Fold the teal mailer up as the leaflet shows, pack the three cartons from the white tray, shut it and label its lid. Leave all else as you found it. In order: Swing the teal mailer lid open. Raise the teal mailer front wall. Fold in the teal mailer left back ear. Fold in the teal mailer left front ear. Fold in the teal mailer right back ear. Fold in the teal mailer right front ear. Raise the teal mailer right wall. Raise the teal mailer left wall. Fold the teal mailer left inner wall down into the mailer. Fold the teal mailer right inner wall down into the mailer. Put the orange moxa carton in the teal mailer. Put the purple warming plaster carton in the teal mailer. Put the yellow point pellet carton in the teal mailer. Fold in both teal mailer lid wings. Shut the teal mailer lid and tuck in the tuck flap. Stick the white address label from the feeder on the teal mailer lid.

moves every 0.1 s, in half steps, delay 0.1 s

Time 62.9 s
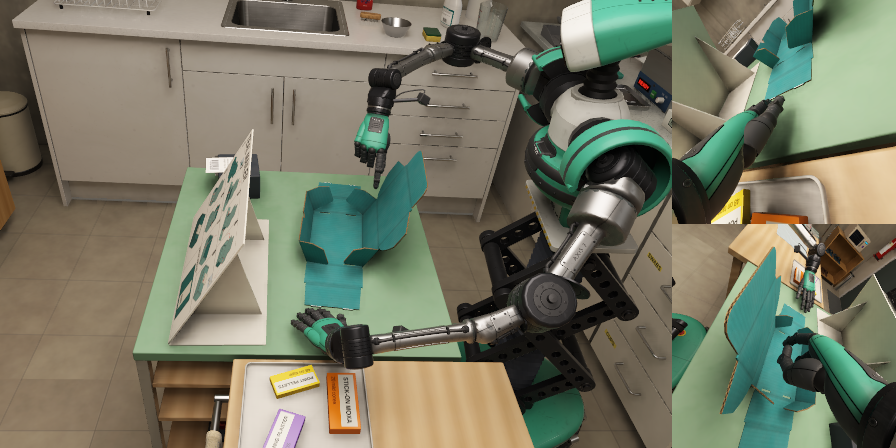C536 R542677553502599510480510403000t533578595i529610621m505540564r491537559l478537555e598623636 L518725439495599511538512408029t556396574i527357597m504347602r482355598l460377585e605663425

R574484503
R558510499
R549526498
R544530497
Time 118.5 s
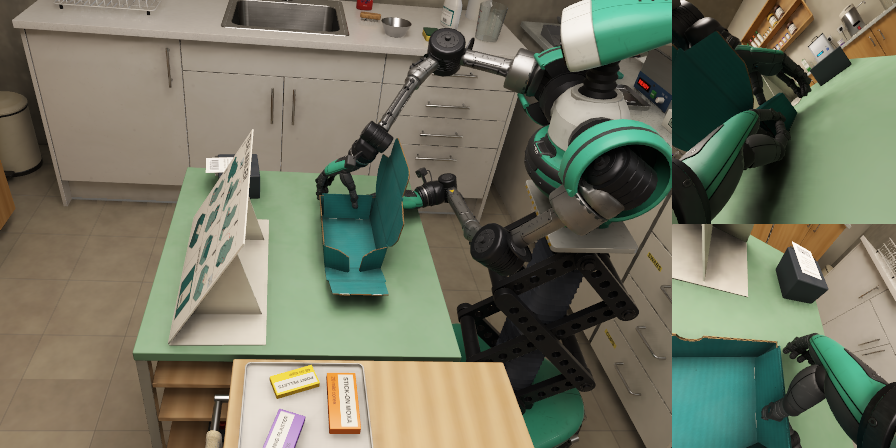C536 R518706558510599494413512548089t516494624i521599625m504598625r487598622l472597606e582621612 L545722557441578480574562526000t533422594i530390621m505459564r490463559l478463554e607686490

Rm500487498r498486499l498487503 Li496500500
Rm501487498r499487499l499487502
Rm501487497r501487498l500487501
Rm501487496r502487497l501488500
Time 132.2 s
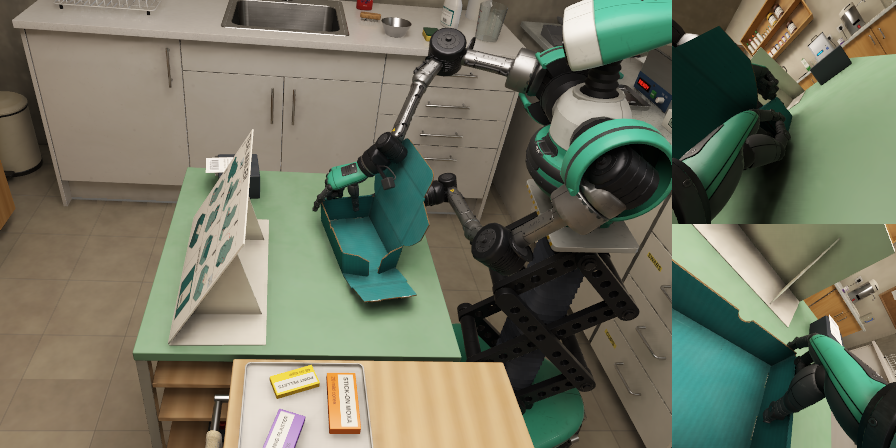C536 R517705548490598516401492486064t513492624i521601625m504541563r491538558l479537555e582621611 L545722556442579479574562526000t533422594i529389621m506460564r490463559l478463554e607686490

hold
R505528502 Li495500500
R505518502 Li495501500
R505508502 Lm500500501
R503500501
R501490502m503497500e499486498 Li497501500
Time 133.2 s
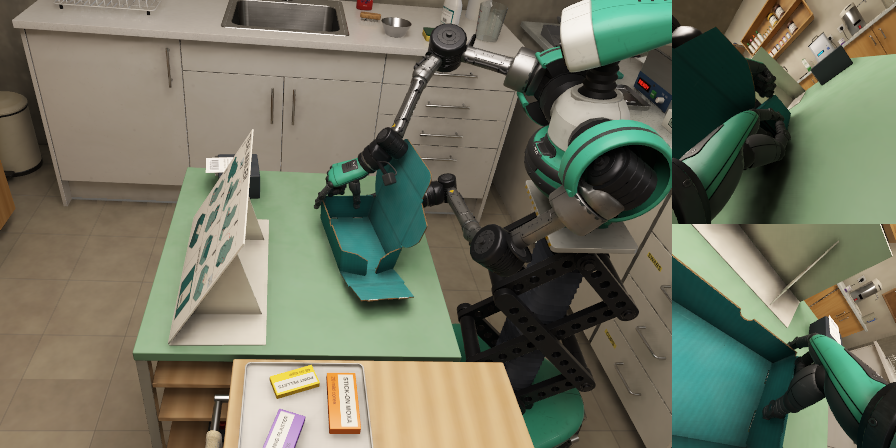C536 R518703548492598516401494485060t515495625i521601625m506539564r491538558l479537555e582618612 L545722556442578479574562526000t533422594i528388620m506460564r490463559l478463554e607686490

R500500496499488498500m498505501 Li498502501
R499500498502490499500m497505502 Li498503501
R500500500m498502501 Li498504502
hold
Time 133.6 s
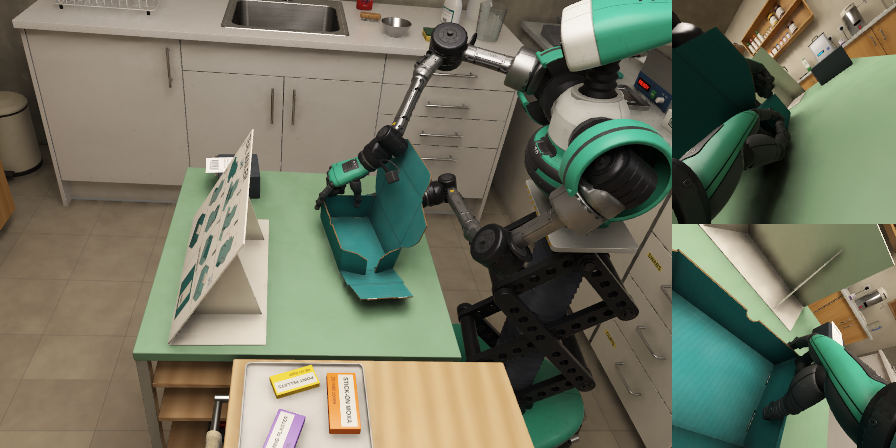C536 R518702547491598516403495478061t515495625i521601625m505541564r491538558l479537555e583618613 L545722556442578479574562526000t533422594i528390621m506460564r490463559l478463554e607686490

Rm500499500 Li498504502
Rm501499500
Li498503501
hold
R499504503
R499510503 Li498502501
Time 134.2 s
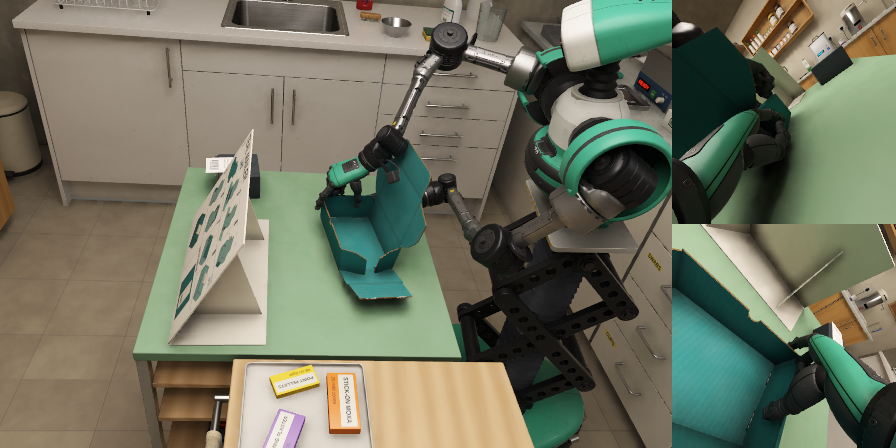C536 R518702547491598516403495478061t515495625i521601625m506541564r491538558l479537555e583618613 L545722556442578479574562526000t533422594i529391622m506460564r490463559l478463554e607686490

R499514503 Lm500500499
R501518502t494501500
R501520502
R501520504 Li498501500
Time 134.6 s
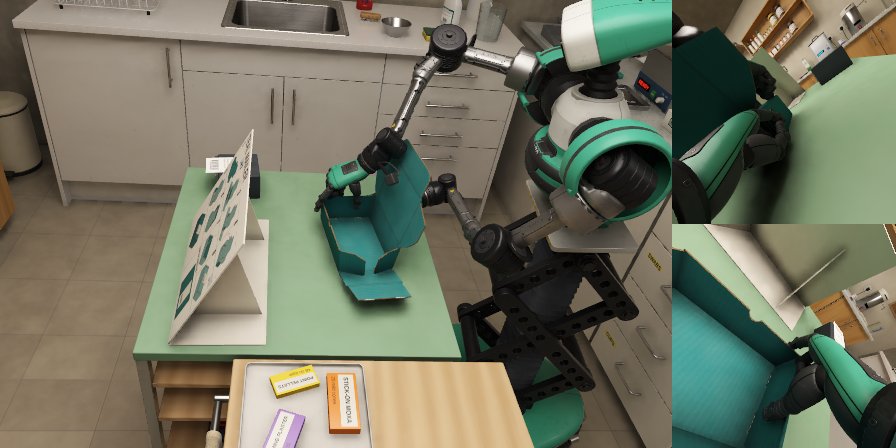C536 R518704547491598516403495478062t514494624i521601625m506541564r491538558l479537555e583619613 L545722556442579479574562526000t533422594i529392622m506460563r490463559l478463554e607686490

R501522504m500499499 Li498500500m500500501
R501522504t495502500 Li498499500
R502526506t495503500i500498500m499499498 Li498498500
R502528506 Li497498499
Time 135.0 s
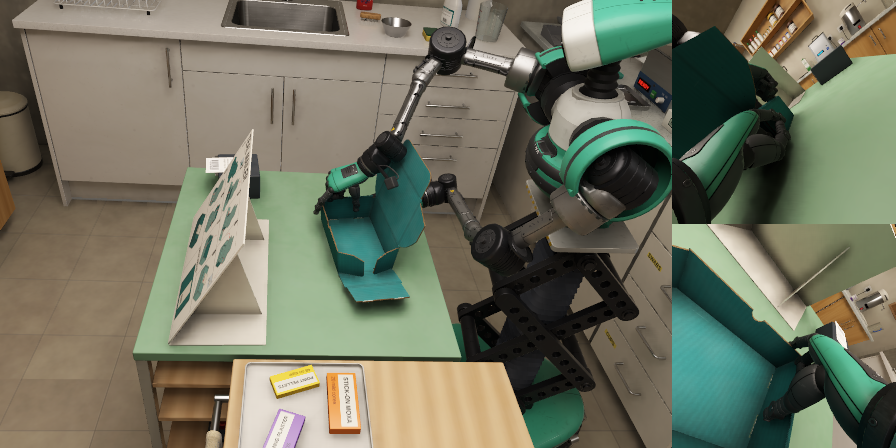C536 R518706547490598516403494477062t513494624i521601625m505540563r491538558l479537555e582621612 L545722556442579479574562526000t533422594i529392622m506460564r490463559l478463554e607686490

R503528507m500501502
R502518506t496500500m501502504 Li497498499
R502516506m502503504r499500501
Rm501503503 Li497497499
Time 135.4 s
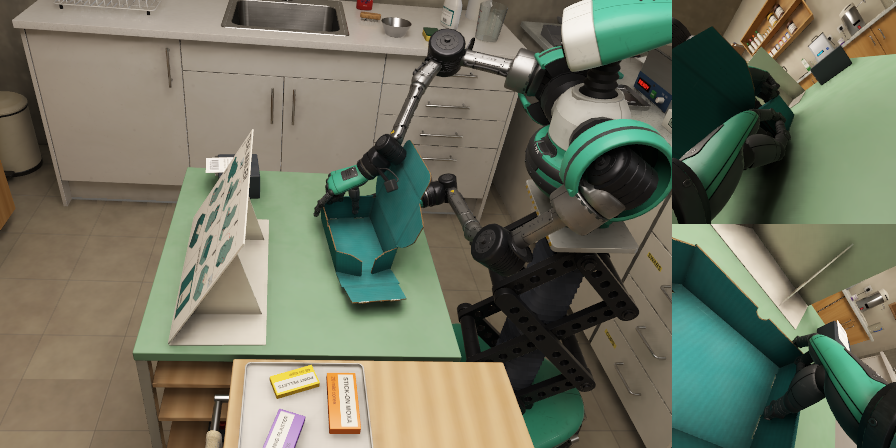C536 R518708547490598516403494477060t513495625i521601624m505540565r491538558l479537555e582622612 L545722556442579479574562526000t533422594i529392622m506460564r490463559l478463554e607686490

Rt496499499r498500501
Rm500501501 Li496497499
hold
Li496497499m499500500
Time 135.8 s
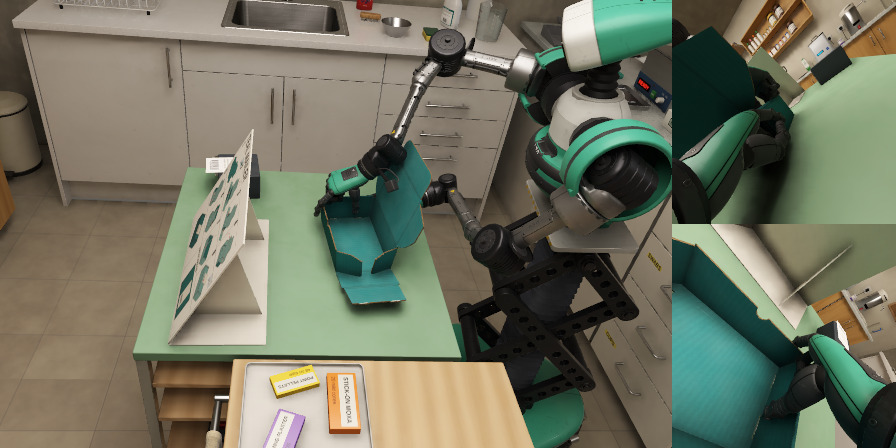C536 R518708547490598516403493477061t514495625i521601624m506542565r490538559l479537555e582622612 L545722556442579479574562526000t533422594i529391622m506460564r490463559l478463554e607686490

Li496496499
R501512504500500494500 L500500500501498497500
R501504504501500491500 L504498500502498495500
R501498504502498488500 L507494501503498492500m501500500
R501492504502498488500e498484494 L507490501503498490500i497497499
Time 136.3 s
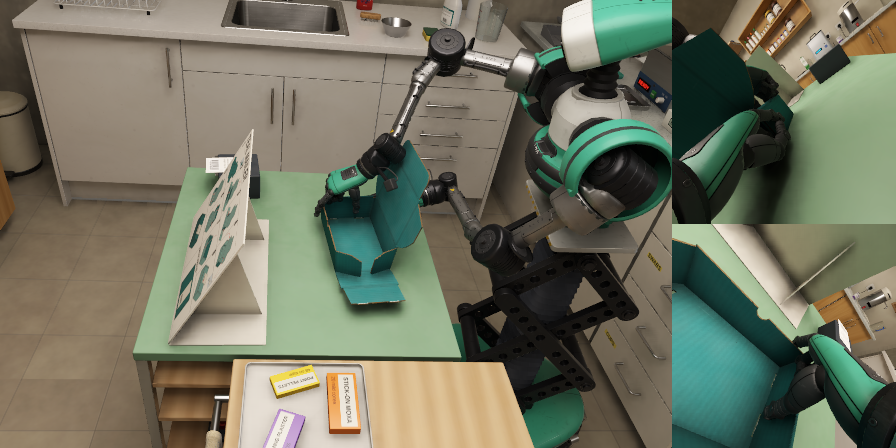C536 R518708547493598516403496478061t514495625i521601624m506542565r489538559l479537555e582622612 L546722557444580480576560526000t533422594i528389621m505460564r490463559l478463554e608686490

R503490503501500487500m499497498r502500499e499482492 L504488500503498490500e491496499
R504492500502500482500m499496496 L504488499503498490500i498498499e486492497
R506494500504500479500m498496496r502501499 L502486499503498492500i498498499e485488495
R508498499504498479500m499498497 L502488499503500490500e486492497
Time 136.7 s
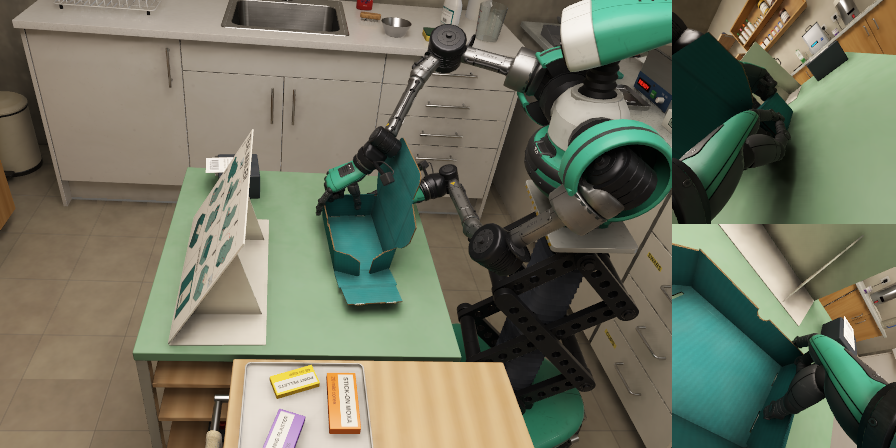C536 R519706547503598518403507478059t514495625i521600624m505539563r491538558l479537554e582619611 L547719557450584481580554527000t533422594i528389621m506460564r490463559l478463554e606686489

R506502498502498484500m500500499 L499490498501500493500i498498499e488492496
R504510500m501503502r499500501 L497496497i499499499
R504516500
R504518500 L494500496500498500500i500500499e489494500
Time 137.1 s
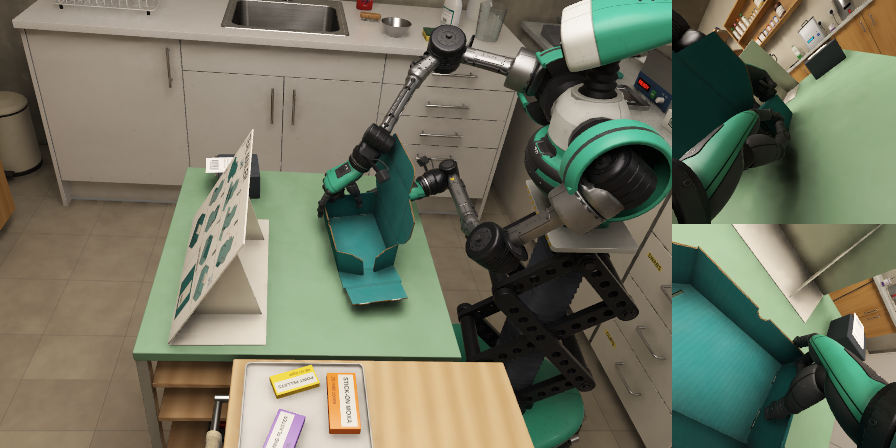C536 R520706547511598519404515478060t513496625i521601624m505539562r491538558l479537555e581618608 L548718557453586482582550527000t533422594i527389621m506460563r490463559l478463554e604684489

R504518500 L494500496e487492501
Rm500500501r499499500 Li500501500
R505516502m501500502 Li500499500m499499502
Rr498499501
Ri500498501 Li500499500m500499503
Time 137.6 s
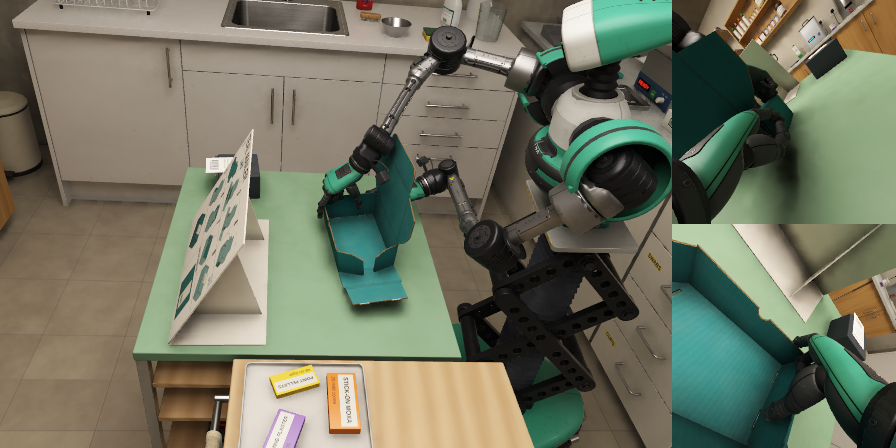C536 R520706547510598519404514478061t513494624i521601624m505540564r490538558l479537555e581619608 L547718557453586481582550528000t533422594i528390620m506460562r490463559l478463554e603683489

Ri500487502r498500501 Li500501501m500498503
Rm500500499r499501500
Rt496500499i500490501r500502500 Lm500498503
Rt494499499i500496500m499500498
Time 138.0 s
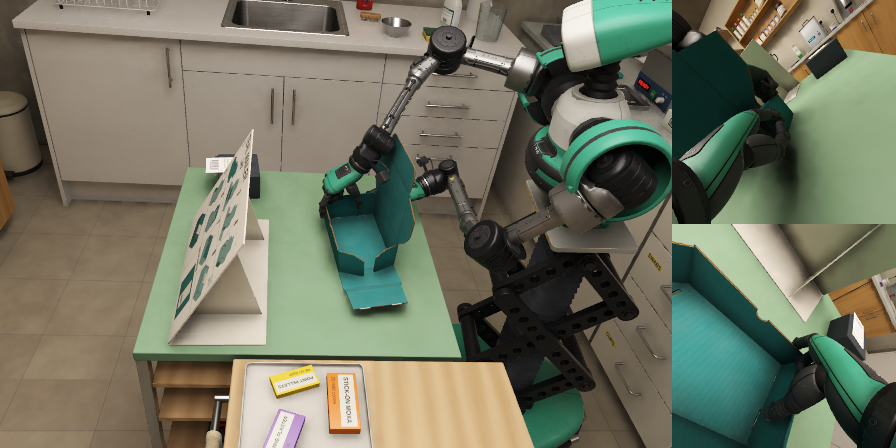C536 R520706547510598519404514478057t513494624i521593626m506540565r489537559l479537555e581619608 L548718557453586481582551528000t533422594i529390621m505460563r490463559l478463554e603683489

Rm498500498r501502500
Ri501497501r501501501 Lm501498503
Rt495498499i501498501m499500500
Rm501500501r499498501
Li499500500
Rr498498502 Lm500499503
Rm501500501
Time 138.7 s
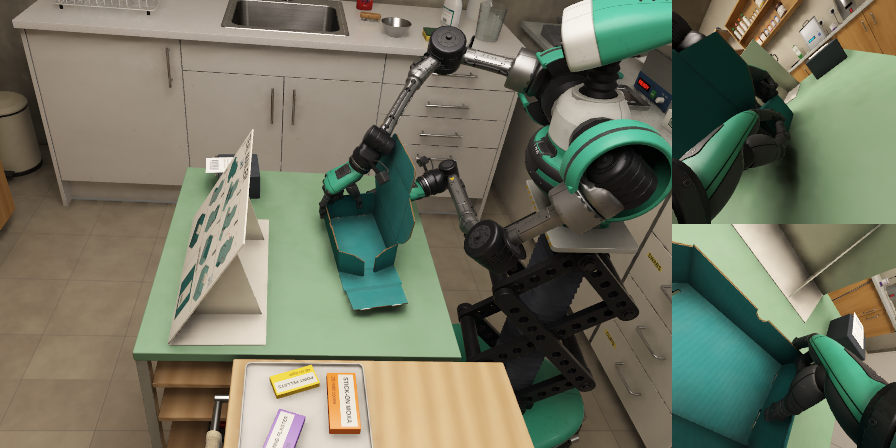C536 R520706547510598519403514478058t512494624i522594626m505540563r490537559l479537554e581619608 L548718557453586481582551528000t533422594i529390621m506460564r490463559l478463554e603683489

Rm501500502r498500501
Rm502500502r499502500
L492500497
Rm499500499r501501499 L488500498
Rm498501498r502501499 L486500497
Rm497501498 L485500495i500501500m499498503
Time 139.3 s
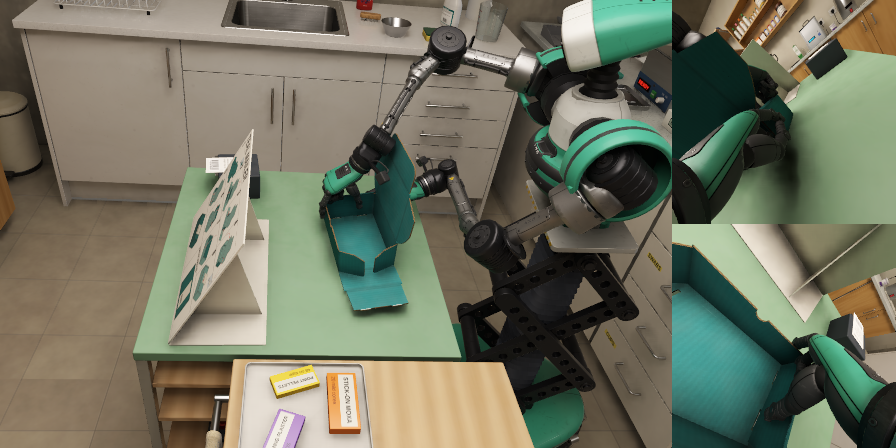C536 R520706547510598519403514478058t512494624i522594626m506540565r490537559l479537554e581619608 L547718557453586481582551528000t533422594i529390621m506460564r490463559l478463554e602683489

L483500494
Rr499501500 L483500494
Rt496498499m501499500r498500500 L485500495
Rt497498499i500495501m503499501r497499500 Li499499500
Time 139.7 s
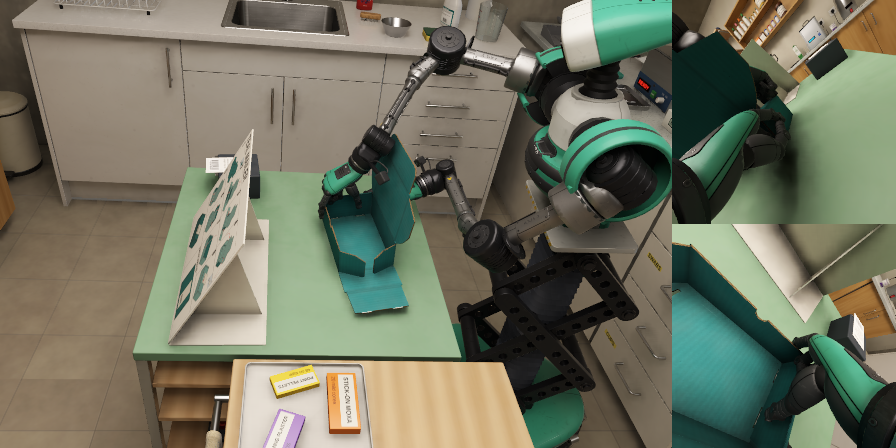C536 R519707547510598519404514477059t512494624i522595626m504541563r491539559l479537554e581619608 L546718557453586481582551528000t533422594i529391621m505460563r490463559l478463554e602683489

hold
Rm501500501r500499500 Lm501497504
Rr501499499 Li500499500
hold
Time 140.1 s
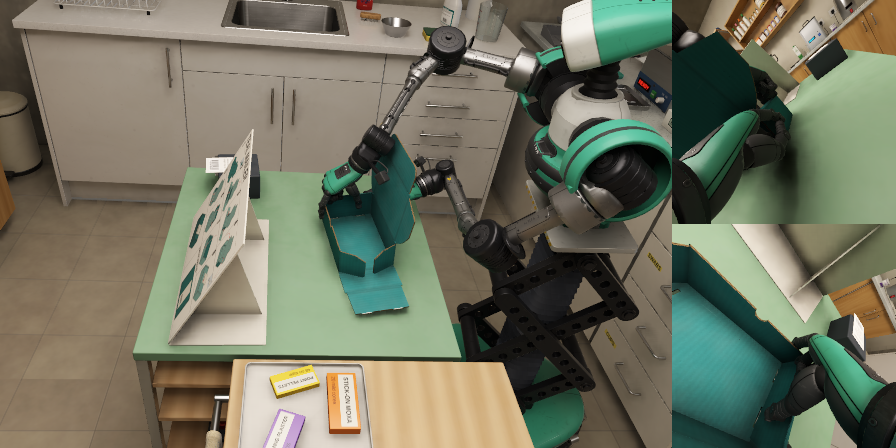C536 R519706547510598519404514477059t512494624i523595626m506540564r490538559l479537555e581619608 L545718557453586481582551528000t533422594i528391622m505460563r490463559l478463554e602683489

Rr501500498
R507518501m500500499r500500497
R508522503r499500497 Lm500497505
R510526503
R510530503m500500501r498500501
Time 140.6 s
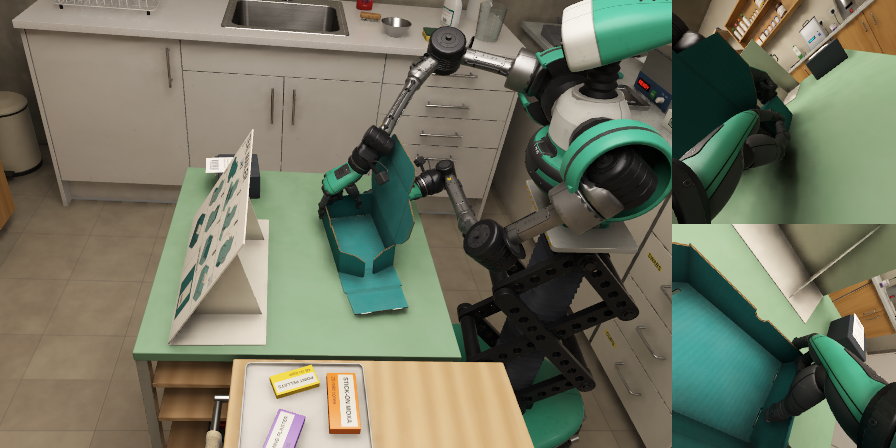C536 R519707547509598519404514477059t512493624i522595626m505540563r491538558l479537554e581619608 L546718557453586481582551528000t533422594i529390622m506460563r490463559l478463554e602683489

R510530503r498500502
Rm500501502r498501504
Rm500501503 Lm499497504
Rm501502502r499502504 Li500499499
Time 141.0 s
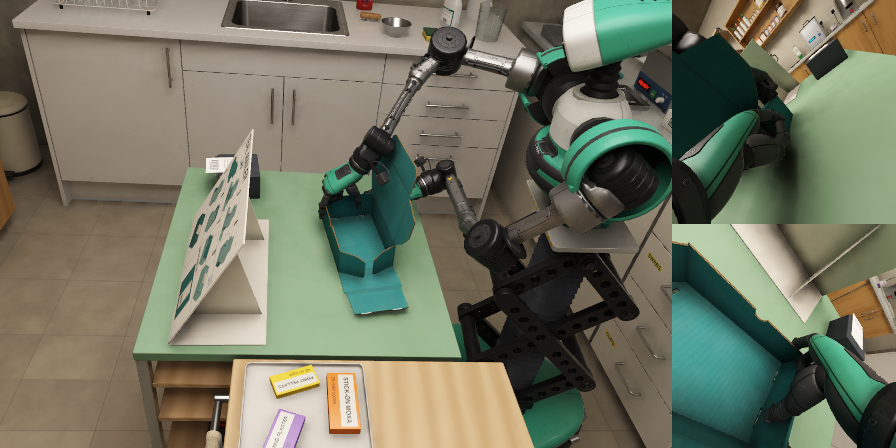C536 R519707547508598519403513478059t512493624i523595626m505540564r490537558l479537555e581620608 L546718557453586481581551528000t533422594i529390622m506459564r490463559l478463554e602683489

hold
Li500500499m500498504
hold
Li500501500
hold
R507526501 Lm500498503
R507518501
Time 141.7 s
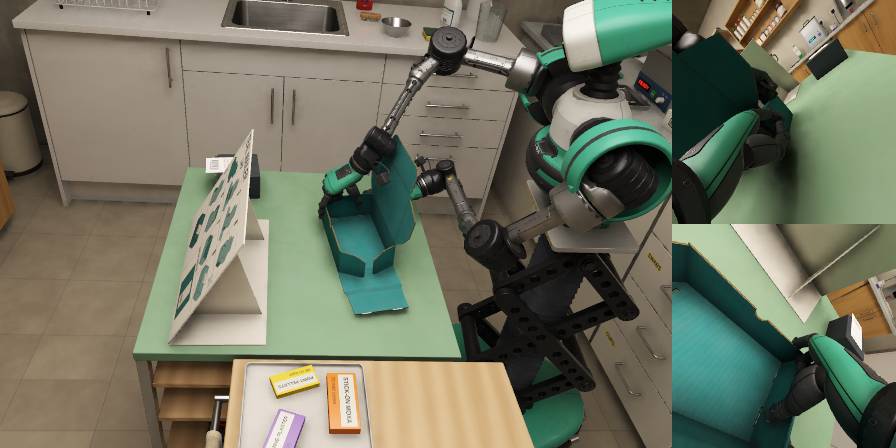C536 R519707547508598520403512478060t512493624i523595626m506541565r490538559l479537555e581619608 L546718557453586481581551528000t533422594i529390621m505459565r490463559l478463554e602683489

R507512501
R507504501 Lm500499503
R507502501505498496500m500499498r500499498
R508502499510500498500m500497496r501499496 Lm501499503
